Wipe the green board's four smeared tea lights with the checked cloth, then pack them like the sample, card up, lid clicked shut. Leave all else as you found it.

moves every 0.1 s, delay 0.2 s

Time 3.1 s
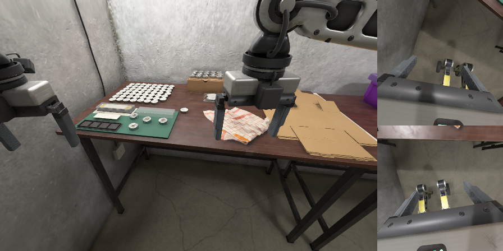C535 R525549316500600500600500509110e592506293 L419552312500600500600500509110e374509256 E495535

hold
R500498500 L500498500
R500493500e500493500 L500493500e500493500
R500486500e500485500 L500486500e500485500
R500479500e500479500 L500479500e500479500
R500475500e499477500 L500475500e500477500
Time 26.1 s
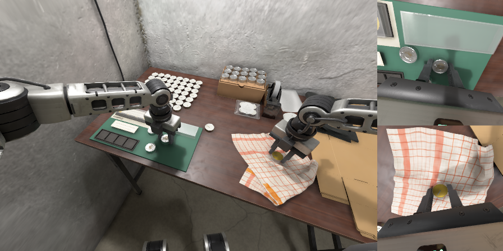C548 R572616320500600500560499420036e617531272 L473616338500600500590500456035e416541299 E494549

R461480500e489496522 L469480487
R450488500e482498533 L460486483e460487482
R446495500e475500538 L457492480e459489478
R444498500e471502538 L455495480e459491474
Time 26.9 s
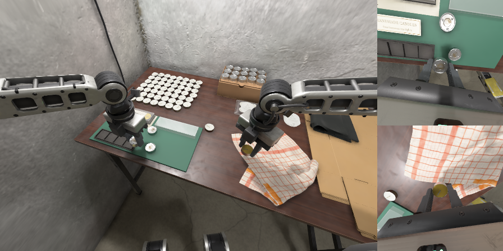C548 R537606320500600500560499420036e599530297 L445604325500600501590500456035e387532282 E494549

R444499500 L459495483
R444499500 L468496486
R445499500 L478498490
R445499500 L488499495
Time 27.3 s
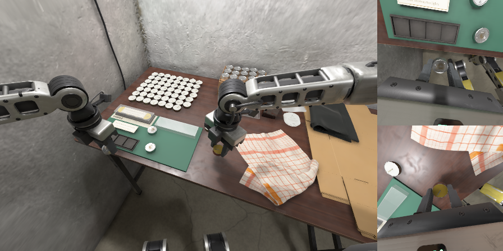C548 R516606320500600500560499420036e584531307 L429602318500600500590500457035e377531271 E494549

R445499500
R445499500
R448502500
R461514500
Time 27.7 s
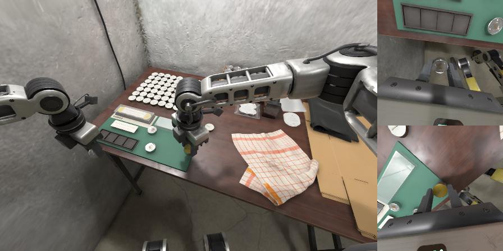C548 R490605320501600499560499420036e557534314 L423602315500600500590500457035e374530265 E494549

R478526500
R492525500
R498515501501500501514 L501500501
R500507500 L506499502501500497500
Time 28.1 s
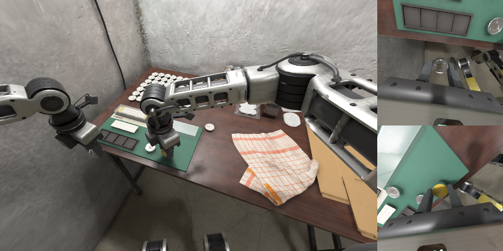C548 R475612320500600499560499420036e545540314 L423602315500600500590500457035e374530265 E494549

R501501500 L512498503501500493500
R501489500 L518497504501500488500
R501477501500500502504 L523496506501500485500
R504473503499500508500 L525495506502500484500e499501498
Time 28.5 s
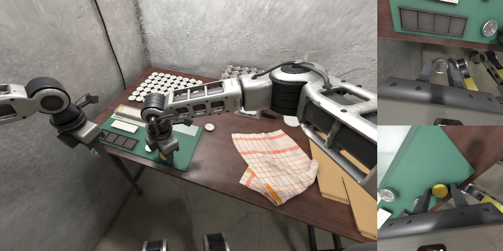C548 R475615320500600500560500420050e545541314 L425601316505600501590496457035e374531265 E494549

R507476505498500514500 L527495507502500484500
R508483506498500517500 L527495507502500484500
R508490505498499518500 L527495507502500483500
R508493505498499519500e540505492 L526494507502500483500
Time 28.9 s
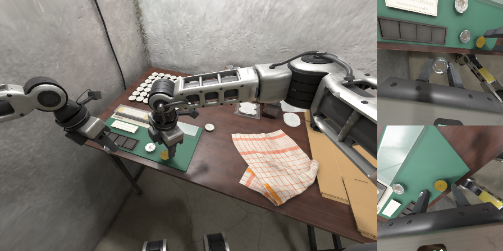C548 R477604322486599499560508420054e558537314 L437599319530595503586475456035e374533265 E494549

R509493506498500519500e539508489 L526494507501500483500
R509492506498500518500 L527493507501500483500
R509492505498500518500 L526494506502500484500
R509492506498500519500 L526493506502500484500
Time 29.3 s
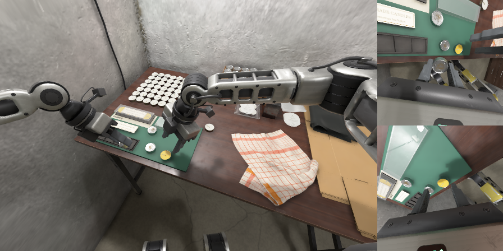C548 R481600324459591496556522420054e575541309 L449597322552585505577455455035e375536265 E494549

R509492506498500519500 L526493506502500483500
R509492506498500518500 L526493507502500483500
R509491505498500518500 L525493507502500483500
R510491506498500518500 L525492507501500484500e507514505
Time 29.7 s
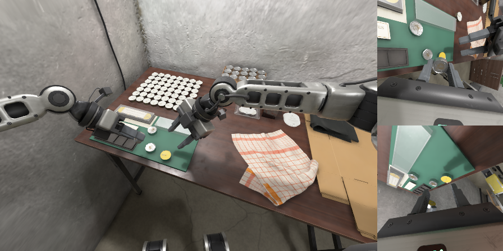C548 R484597326436577494549534419054e587547302 L460594325571570507564439454035e376542266 E494549

R510491506498500519500 L525492506501500484500e508515505
R510490506498500519500 L525492506502500483500e509519504
R511490506498500518500 L524493506502500483500
R511490506498500518500 L524492507502500483500
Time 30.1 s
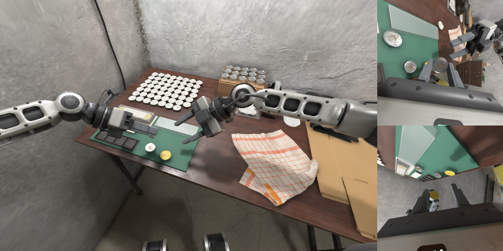C548 R489593329418556492538543418054e595554293 L471591328586550508548426452035e380549268 E494549

R511490506498500519500 L524492507502499484500
R511490506499499519500 L524492506501499484500
R511490506499500518500 L524491506501500484500
R511490506498500518500 L522492506502500484500e523532499
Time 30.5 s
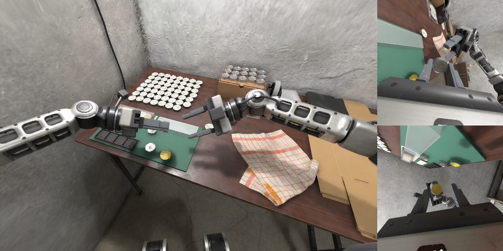C548 R493589331407535491527548417054e597560288 L480587330595531509531419450035e384557269 E494549

R511490505498500518500 L520493506502500485500e525533497
R509492504499500514500 L516494504501500488500e522526497
R506494503499500510500 L511495503501500492500e516517498
L506498502500499496500
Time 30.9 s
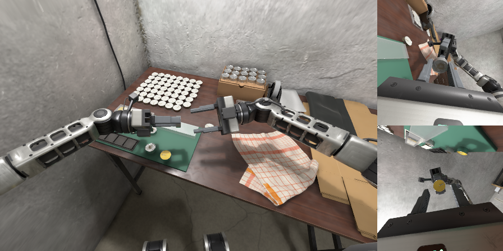C548 R499584334401506490512552415054e595569282 L490584333599505510510415448035e396572269 E494549

hold
R500500500
hold
R499500500
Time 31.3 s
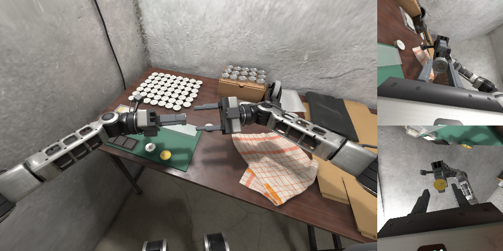C548 R500583334400500490509552415054e594570281 L492583334599500510505415448035e398574269 E494549

R493500499
R486500498 L500500500500501500500e503503499
R482500498 Le504505498
R483500499
R488500499
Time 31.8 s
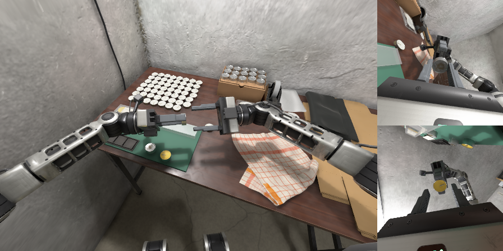C548 R496583334401500490509552415054e592571282 L492583334600500510505415448035e399575268 E494549

R493500499 L500500499
R497500500
hold
hold
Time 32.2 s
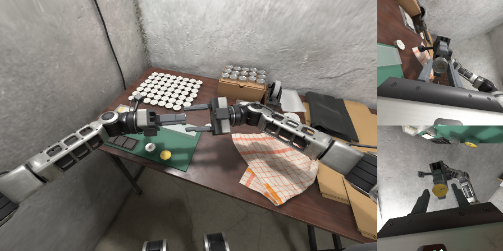C548 R491583334400500490509552415054e591572283 L492583334600500510505415448035e399576268 E494549

R500500500501500500479
L500500500501500500500
R500500500500500501500
L500500500
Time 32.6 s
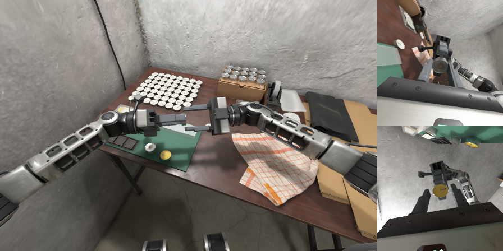C548 R491583334401500490509552415036e590572283 L492583334600500510505415448035e399576268 E494549

R500500500500500500496 L500500500500500500516
hold
hold
hold
